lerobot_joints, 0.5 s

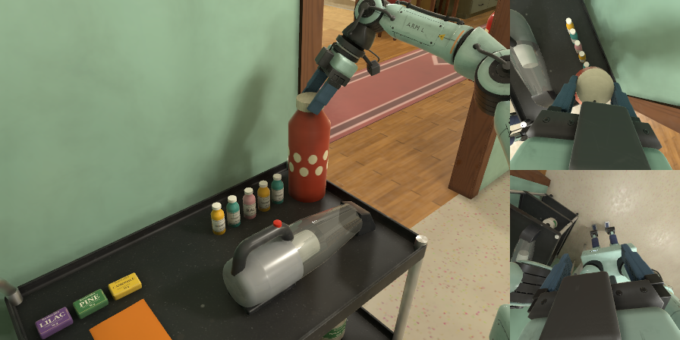R joints -55 24 -6 63 -15 105 46, 293 48 1244, 0 0 -100, 0 -100 0, 94. L joints -14 53 -95 50 24 79 56, 429 534 1107, -13 54 -83, 97 23 0, 63. Torso joints 333. Camera -473 534 1516, 82 12 -55, 13 -99 -4
{"right_j1.pos": -55.2, "right_j2.pos": 23.9, "right_j3.pos": -5.9, "right_j4.pos": 62.7, "right_j5.pos": -14.7, "right_j6.pos": 105.3, "right_j7.pos": 46.3, "right_grip.pos": 100, "left_j1.pos": -14.2, "left_j2.pos": 53.1, "left_j3.pos": -95.0, "left_j4.pos": 50.5, "left_j5.pos": 23.6, "left_j6.pos": 78.6, "left_j7.pos": 55.8, "left_grip.pos": 67, "t1.pos": 333.0}

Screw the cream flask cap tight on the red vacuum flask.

{"right_j1.pos": -55.1, "right_j2.pos": 24.4, "right_j3.pos": -5.9, "right_j4.pos": 62.0, "right_j5.pos": -14.7, "right_j6.pos": 105.6, "right_j7.pos": 46.2, "right_grip.pos": 100, "left_j1.pos": -31.2, "left_j2.pos": 32.0, "left_j3.pos": -86.0, "left_j4.pos": 80.5, "left_j5.pos": 18.9, "left_j6.pos": 43.9, "left_j7.pos": 7.0, "left_grip.pos": 57, "t1.pos": 332.5}
